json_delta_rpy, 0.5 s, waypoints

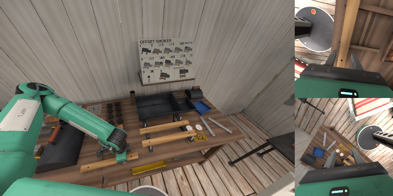R 407 -453 437, 0 -1 -100, -94 35 0, 52. L 328 162 50, 0 1 -100, 94 33 0, 48. Base. Head 6 41. Camera 139 7 675, 75 8 -66, 10 -99 0

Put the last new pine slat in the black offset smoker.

{"right": {"position": {"x": -0.9, "y": 0.3, "z": -0.7}}, "left": {"position": {"x": -1.1, "y": 0.0, "z": -19.1}, "rotation": {"roll": 0.0, "pitch": 0.1, "yaw": -0.5}}, "base": {"forward": 0.1, "left": -0.1, "turn_left": 0.0}, "head": {"pan": -0.1, "tilt": 0.0}}
